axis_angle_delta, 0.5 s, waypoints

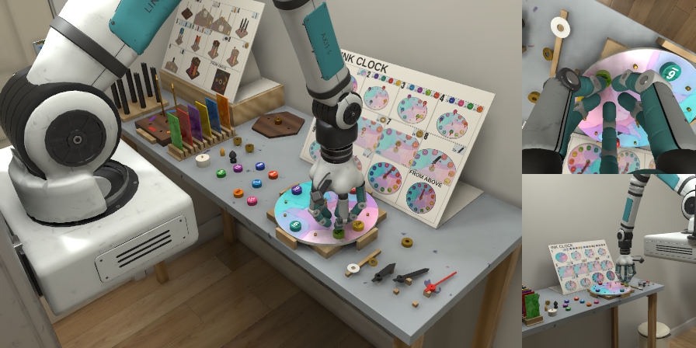R 517 -13 67, 0 0 -100, 48 88 0, 22, tips 0 -19 145, 18 -6 146, 12 16 145, -11 16 145, -18 -6 145. Base. Camera -62 -584 721, 48 68 -55, 79 -61 -7

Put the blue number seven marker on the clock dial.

position: 0.5 17.8 1.7; rotation: -0.02 0.00 -1.00 32.6; gripper: 3.0; thumb: 0.0 -0.4 0.1; index: 0.3 -0.1 0.0; middle: 0.2 0.3 0.1; ring: -0.2 0.2 0.1; little: -0.4 -0.1 0.1
base: 0.0 0.0 0.0
